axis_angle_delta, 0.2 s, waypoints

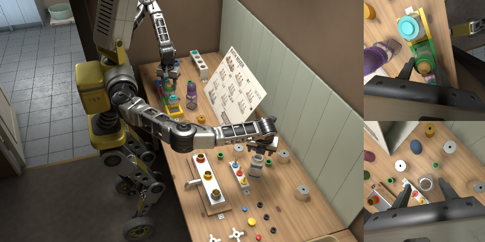R 528 -451 147, 19 28 -94, 83 -56 0, 70. L 298 109 121, 0 0 -100, -83 56 0, 49. Base. Camera 24 -1117 1076, 19 70 -69, 96 -29 -3

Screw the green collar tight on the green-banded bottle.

right position: 0.0 0.0 0.0
left position: 0.0 0.0 0.0; rotation: 0.00 0.00 -1.00 6.3; gripper: 4.5
base: 0.0 0.0 0.0
